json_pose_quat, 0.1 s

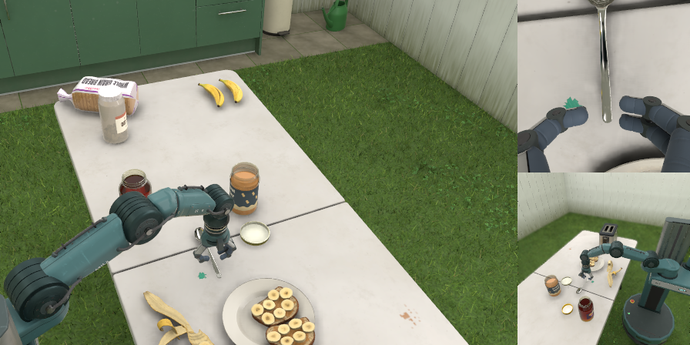R 231 -566 777, 5 0 -100, -5 -100 0, 26, tips 0 -21 108, 10 20 109, -10 20 109. Camera -642 -191 1901, 66 -37 -65, -44 -90 7
{"arm": {"position": [0.231, -0.566, 0.777], "rotation": [0.000, -0.999, 0.024, -0.026], "gripper": 0.026, "thumb": [0.000, -0.021, 0.108], "index": [0.010, 0.020, 0.109], "middle": [-0.010, 0.020, 0.109]}}

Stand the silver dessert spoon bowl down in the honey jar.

{"arm": {"position": [0.232, -0.566, 0.774]}}
